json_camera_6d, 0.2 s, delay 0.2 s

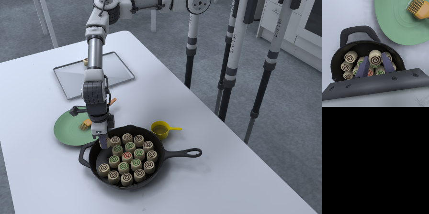R -201 120 1000, 0 74 68, -8 -68 73, 36. Base. Camera 1590, 0 -73 -68
{"arm": {"position": [-0.201, 0.120, 1.000], "rotation": [-0.997, 0.057, -0.055, -0.080, -0.675, 0.733], "gripper": 0.036}, "base": [0.000, 0.000, 0.000]}

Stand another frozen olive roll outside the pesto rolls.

{"arm": {"position": [-0.202, 0.148, 1.027], "rotation": [-0.997, 0.058, -0.057, -0.081, -0.675, 0.734], "gripper": 0.036}, "base": [0.000, 0.000, 0.000]}
